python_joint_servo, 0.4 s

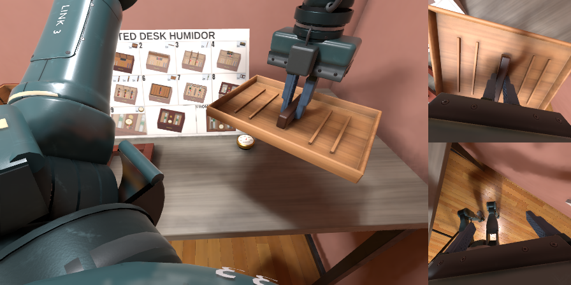R joints -5 121 36 124 -49 93 -133, 299 -281 233, 1 0 -100, 0 -100 0, 110. L joints 131 42 -110 106 -59 92 65, 406 176 207, 0 0 -100, 11 -99 0, 15. Torso joints 266. Base. Head 45 42. Camera 88 59 401, 53 53 -67, 71 -71 0
right.servo_j([-0.089, 2.115, 0.620, 2.164, -0.851, 1.623, -2.324])
right.gripper.move(0.110)
left.servo_j([2.292, 0.736, -1.913, 1.843, -1.024, 1.600, 1.130])
left.gripper.move(0.015)
torso.move(0.266)
base.move(0.000, 0.000, 0.000)
head.move(0.786, 0.732)

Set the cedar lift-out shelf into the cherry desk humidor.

right.servo_j([-0.089, 2.117, 0.621, 2.165, -0.850, 1.622, -2.322])
left.servo_j([2.293, 0.739, -1.913, 1.843, -1.023, 1.600, 1.130])
left.gripper.move(0.000)
base.move(0.006, 0.037, 0.175)
